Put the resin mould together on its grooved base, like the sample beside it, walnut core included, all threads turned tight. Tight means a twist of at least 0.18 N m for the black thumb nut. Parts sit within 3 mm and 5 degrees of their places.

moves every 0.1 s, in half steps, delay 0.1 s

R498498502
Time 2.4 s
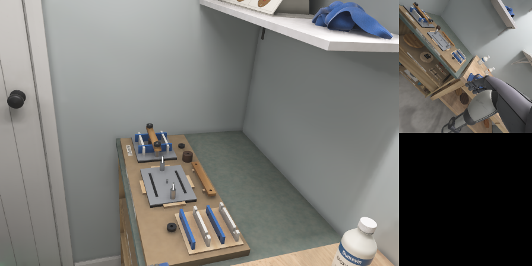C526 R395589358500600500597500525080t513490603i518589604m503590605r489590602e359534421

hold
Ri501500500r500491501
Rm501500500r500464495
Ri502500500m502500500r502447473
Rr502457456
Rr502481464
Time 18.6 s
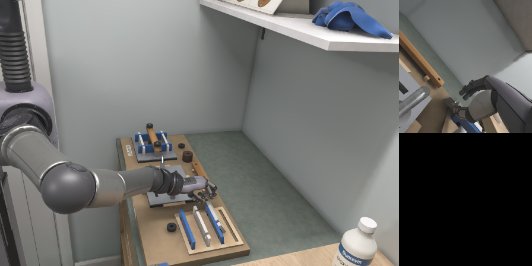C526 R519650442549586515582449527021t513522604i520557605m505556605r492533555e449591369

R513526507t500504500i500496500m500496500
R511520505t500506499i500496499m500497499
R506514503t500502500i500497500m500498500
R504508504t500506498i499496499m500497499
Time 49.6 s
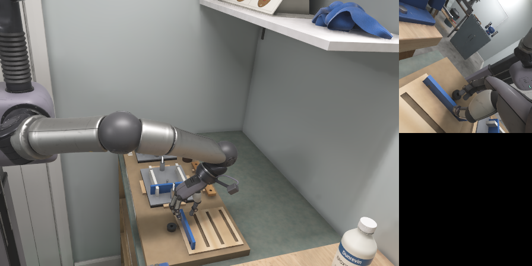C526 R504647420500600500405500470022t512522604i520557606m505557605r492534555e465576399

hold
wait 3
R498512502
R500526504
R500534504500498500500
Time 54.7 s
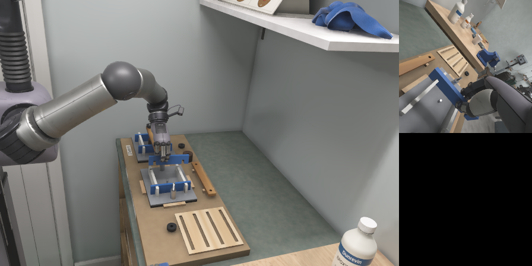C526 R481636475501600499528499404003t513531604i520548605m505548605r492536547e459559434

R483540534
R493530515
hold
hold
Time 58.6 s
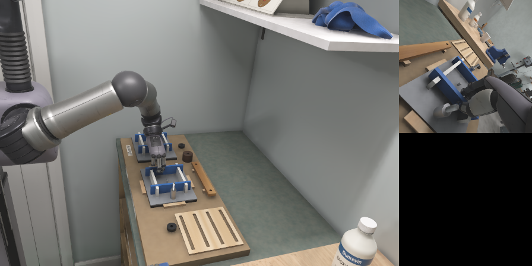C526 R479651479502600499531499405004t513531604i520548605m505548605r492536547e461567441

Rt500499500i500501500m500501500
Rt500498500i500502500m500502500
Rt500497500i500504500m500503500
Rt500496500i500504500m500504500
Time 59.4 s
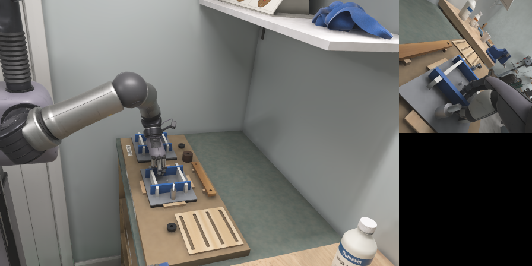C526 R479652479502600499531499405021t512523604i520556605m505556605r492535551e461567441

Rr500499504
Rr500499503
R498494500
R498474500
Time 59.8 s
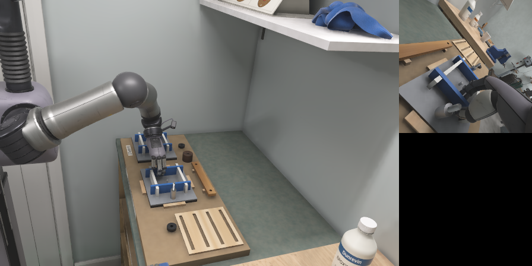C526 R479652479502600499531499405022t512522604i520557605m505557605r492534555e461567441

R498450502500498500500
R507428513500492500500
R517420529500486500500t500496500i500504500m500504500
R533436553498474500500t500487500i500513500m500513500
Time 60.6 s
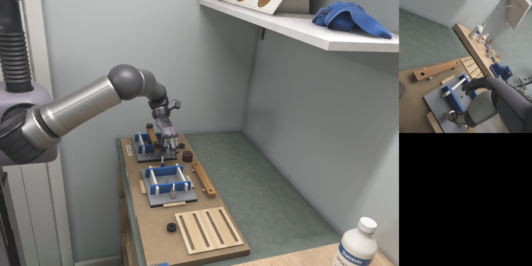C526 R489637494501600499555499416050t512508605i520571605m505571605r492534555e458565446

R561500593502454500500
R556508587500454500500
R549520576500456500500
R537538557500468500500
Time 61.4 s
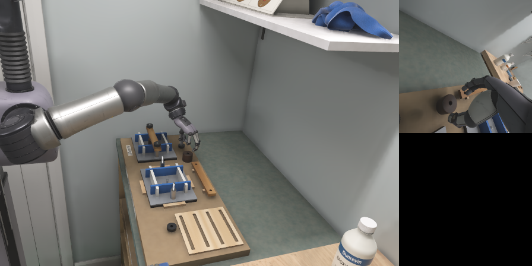C526 R503646513500600500580500440051t512508604i520571605m505571605r492534555e457579460

hold
R498504500
hold
hold
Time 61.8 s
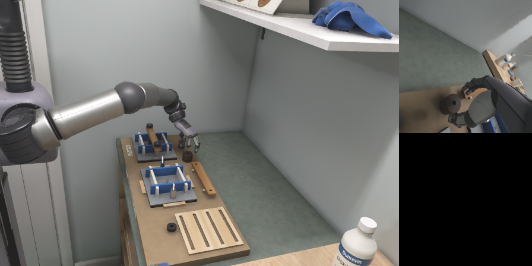C526 R503647513500600500580500440051t512508605i520571605m505571605r492534555e457580460

hold
hold
R498512500
R498524502
R498532504
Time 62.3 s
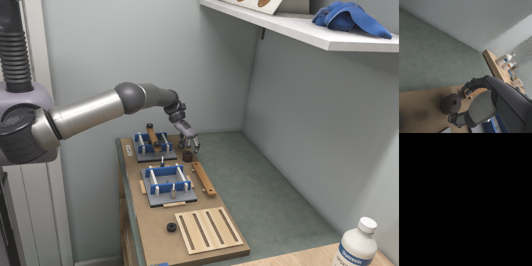C526 R503649513500600500580500440051t512508604i520571605m505571605r492534555e457581460

R498532502t500504500i500496500m500496500
R498526502t500505500i500498500m500498500
R498518500500500498500t500503500i500497500m500497500
R498510500t500505500i500497500m500498500
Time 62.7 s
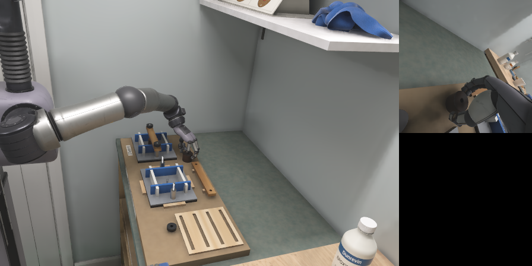C526 R503654514500600500580500440045t512511605i520569605m505569605r492534555e457584461

Rt501511499i499494500m500494499r500500498
Rt500503500i500498500m500498500r500501500
Rt500501500i500497500m500497500r500500501
Rt500501500i500498500m500499500r500500501
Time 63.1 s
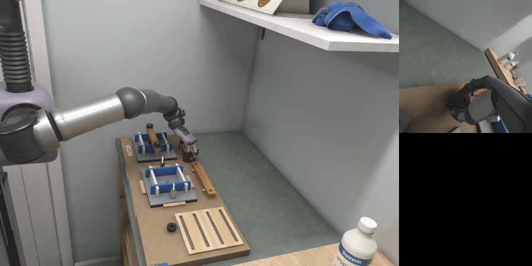C526 R503655513501600500580499440037t513516604i520565605m505565605r492534555e457585461

R498500500t501509498i500496499m500496499r500500499
Rt501516497i499493499m500494499r500500497
Rt501517496i499493499m500493498
Ri499491499m500492498r500500498
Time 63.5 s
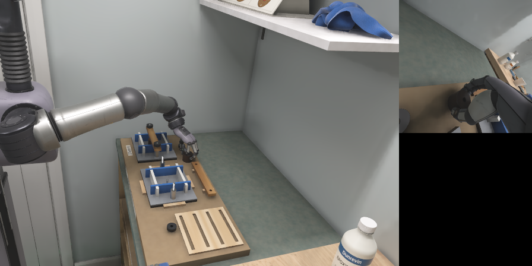C526 R503655514501600500580499440033t513518604i520564605m505564605r492534553e457585461

Rt501516496r500500498
Rr500500498
Rr500500498
hold
Rr500500498
R498484500
R498460500
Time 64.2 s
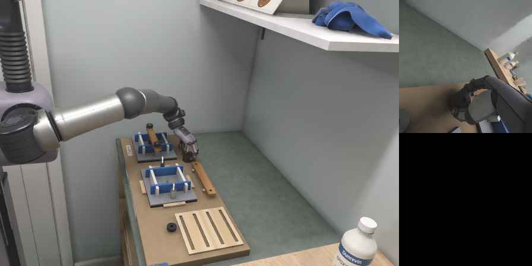C526 R503654514501600500580499440033t513518604i520564605m505564605r492534549e456585461

R498426496r500501498
R495396492
R489392469500496500500
R476410434500492500500
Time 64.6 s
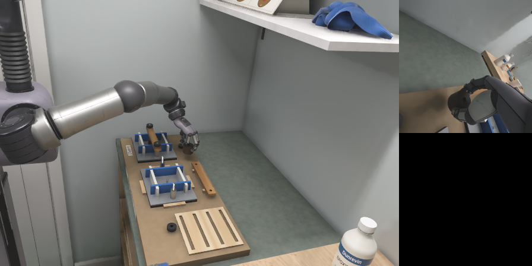C526 R502640512501600500580499440033t513518604i520564605m505564605r492535547e456576458

R464442399500488500500r500501499
R456470378500486500500
R452488368500486502500
R449496366498486502500e498438374
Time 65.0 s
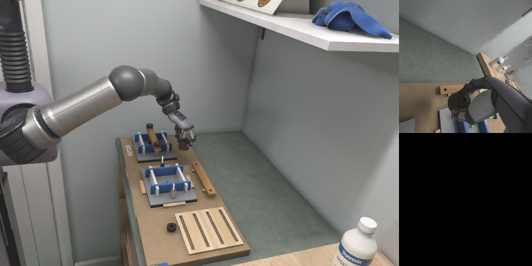C526 R496633494501600500584499446033t513518604i520564605m505564605r492536546e459561438

R452506370498486502500
R454520376498486502500
R462540399498488502500
R474560432
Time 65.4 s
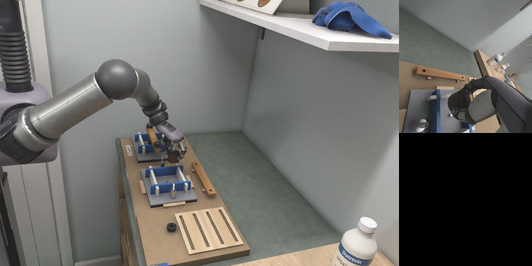C526 R489636474501600500588499453033t513518604i520564605m505564605r492536546e458555420

R485564465
R493554489
R496534498500500500500
R498518500
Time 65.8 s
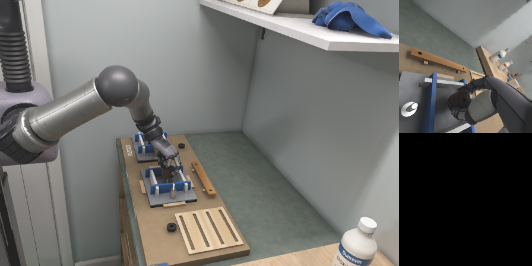C526 R487645469500600499589500454033t513518604i520564605m505564605r492536546e460558419

hold
hold
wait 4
R498504504502500500500
R497510506504500500500
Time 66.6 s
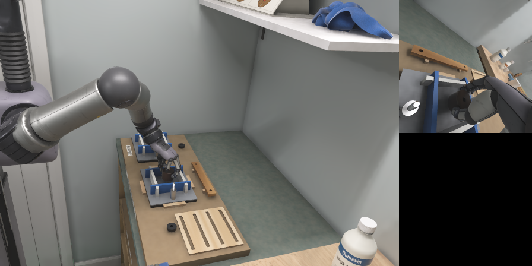C526 R487646469500600500589500454033t513518604i520564605m505564605r492536546e460558419

R497514506
R496516504t502516496
R498518500
R498518500
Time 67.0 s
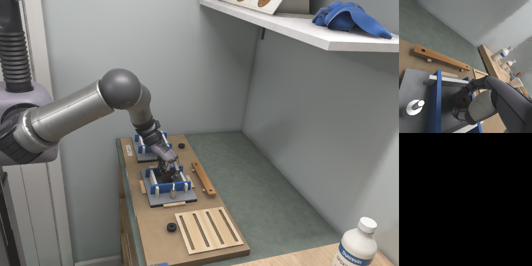C526 R487648470500600501589501454033t513518604i520564605m505564605r492536546e461560420

R500516500
R498512500
R498508500
hold
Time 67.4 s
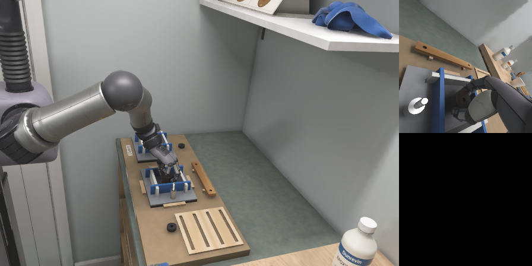C526 R487651470500600501589500454033t513518604i520564605m505564605r492536546e462561421

hold
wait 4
Rt501508498i499495499m500496499
Rt500499500i500499500m500499500
Rt500499500i500502500m500502500
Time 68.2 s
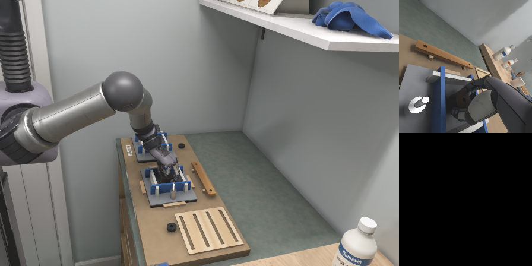C526 R487652470500600501589500454034t513517604i520564605m505564605r492536546e462561421

Rt500498500i500503500m500503500
Rt500497500i500504500m500504500
Rt500492500i500507500m500507500r500499502
Ri500505500m500504500r500499504
Rt500494500r500499504
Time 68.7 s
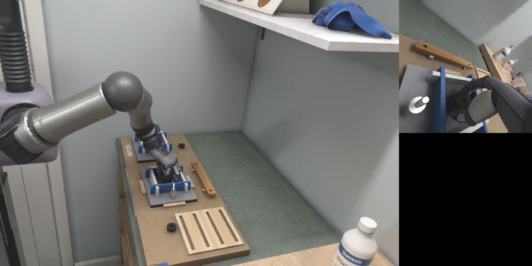C526 R487652470500600501589500454046t513511604i520570605m505570605r492535548e462561421

Rr500499505
Rr500499505
Rm500501500
hold
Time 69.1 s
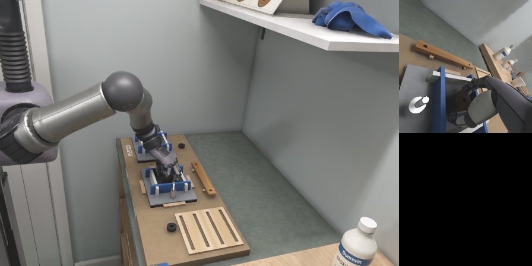C526 R487652470500600501589500454051t513507604i520572605m505571605r492534554e462561421

R498484502r500500501
R498458502
R513432505500490500500t500506500i500495500m500495500
R535418511500472500500
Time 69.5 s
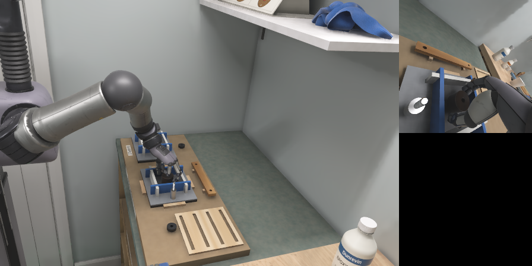C526 R487648470500600501589501455052t513507604i520571605m505572605r492534555e460559419

R568426522500448500500i500495500
R599450533498426498500t500503500i500499500m500499500
R618478537498412498500t500508500i500496500m500497500r500500499
R624502539498406498500t500502500i500498500m500499500r500500501
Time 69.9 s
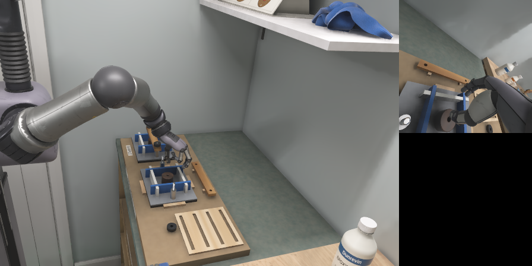C526 R499637474499600501599501483041t513513604i520566605m505567605r492534555e459558411

R609522532498416498500t500498500i500499500
R580544523500440496500i500501500r500500501
R550554515500464496500
R523550508
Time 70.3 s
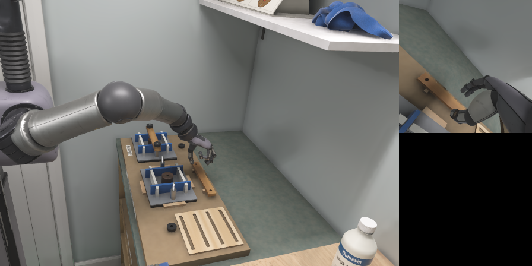C526 R516641478500600500597500526039t513513604i520565605m505566605r492534556e464566410

R507536505
hold
hold
hold
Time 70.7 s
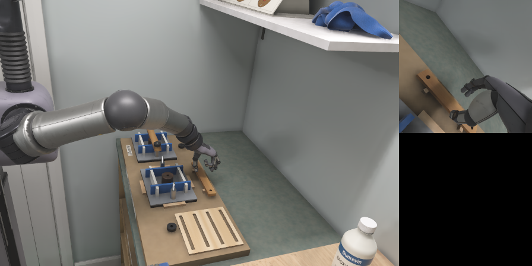C526 R518647479500600500595500531040t513513604i520565605m505566605r492534556e465569411

hold
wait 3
R496514502
R496528502500500502500
R496536502
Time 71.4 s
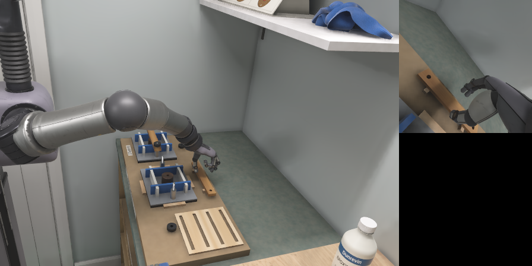C526 R517648479500600500595500531040t513513604i520565605m505566605r492534556e466570412

R496534502t500504500i500496500m500497500
R498526502t500505500i500495500m500496500
R498520500i500496500m500496500
R498512500t500503500m500499500
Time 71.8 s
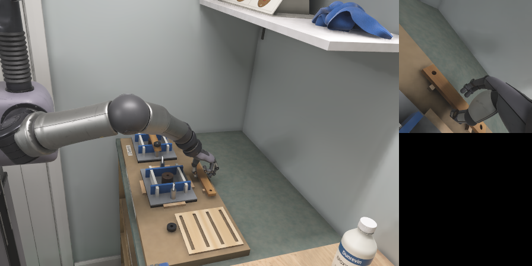C526 R517654479500600500595500531033t513516604i520561605m505563605r492534556e467572413

Rt500512498i499494499m500495499r500500498
Rt500504500i500497500m500498500r500500499
Rt501511498i500493499m500494499r500500498
Rt502518494i499489497m500491497r500500497
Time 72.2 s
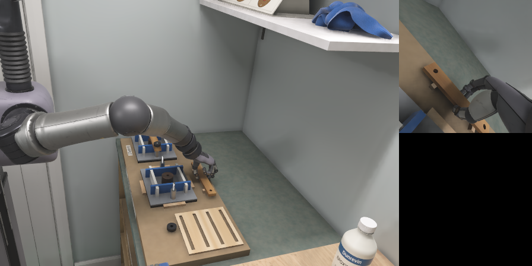C526 R517655479499600500595500531024t513522604i520558605m505560604r492534555e467573413

Rt502524491i498487496m500489496
Rt502522491r500500498
Rt502524491i498485495m499488496r500500498
Rr500500498
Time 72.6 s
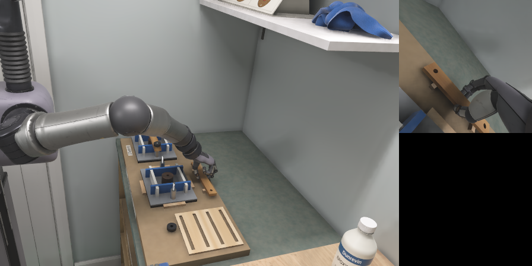C526 R517655479499600500595500531020t513524603i519557605m505558604r492534551e467573413

Rr500500498
Rr500500498
hold
R498486502e499500492
R498462502r500501499
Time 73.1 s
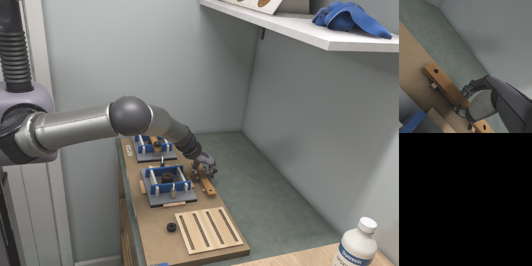C526 R517655479500600500595500531020t513524604i519557605m504557604r492534549e467573413

R492430499
R482402496
R455400488
R423418475r500501499
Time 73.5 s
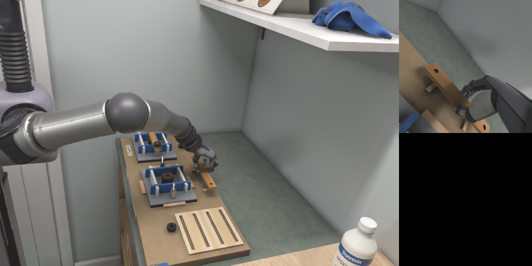C526 R516644479500600500595500531020t513524604i519557605m504557604r492535548e464566409

R395446468
R382468461
R384486463
R399502467e475490452
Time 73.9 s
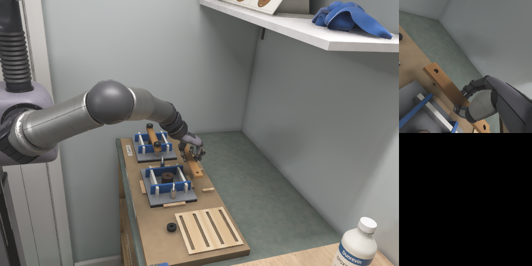C526 R500635474500600500595500531020t513524604i519557605m504557604r492536547e457559399

R421514475
R450522485
R473520494
R488514499
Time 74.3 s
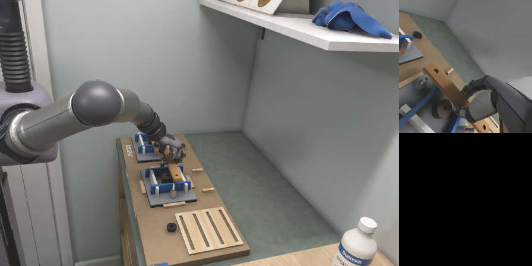C526 R488637469500600500595500531020t513524604i519557605m504557604r492536547e455559395

R494506503500498500500
hold
hold
hold
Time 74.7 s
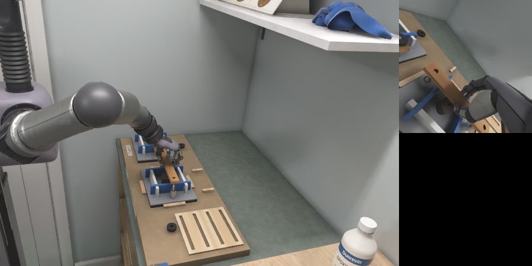C526 R487638469500600500595500531020t513524604i519557605m504557604r492536547e456560395

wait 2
R500506502
R502512502
R502516502
R500516502
R498518500
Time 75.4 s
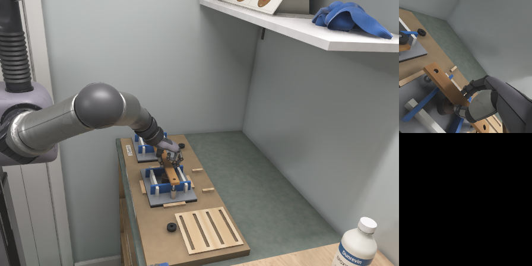C526 R487640470500600500595500531020t513524604i519557605m504557604r492536547e456561396

R498522500
R498526500
R498528502
R498524502
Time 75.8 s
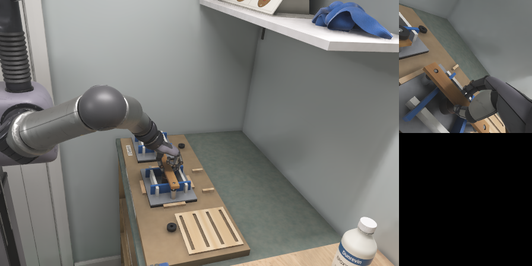C526 R487644469500600500595500531020t513524604i519557605m504557604r492536547e458562397

R498518502
hold
hold
hold
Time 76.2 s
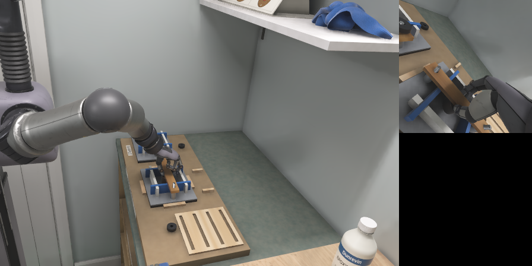C526 R487647469500600500595500531020t513524604i519557605m504557604r492536547e459563398

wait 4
Rt501513496i500493498m500494498
Rt500501500i500499500m500499500
Rt500499500i500502500m500501500
Rt500498500i500503500m500503500
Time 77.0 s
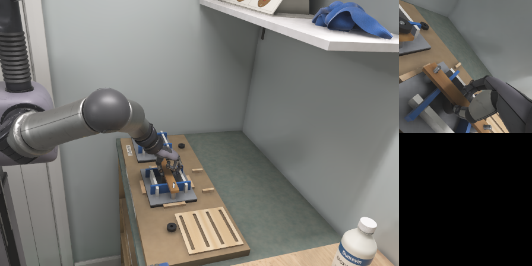C526 R487647469500600500595500531023t513522604i519558605m505558604r492536547e459563397

Rt500497500i500504500m500504500
Rt500492500i500507500m500507500r500499502
Rt500492500r500499504
Rr500498505
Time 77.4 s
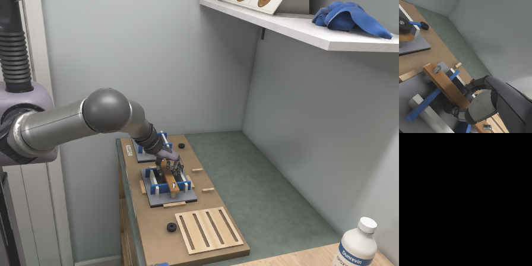C526 R487647469500600500595500531036t512516604i519564605m505564604r492535549e459563398

Ri501501500r500499505
Rr500499504
Rm501500500r500500503
hold
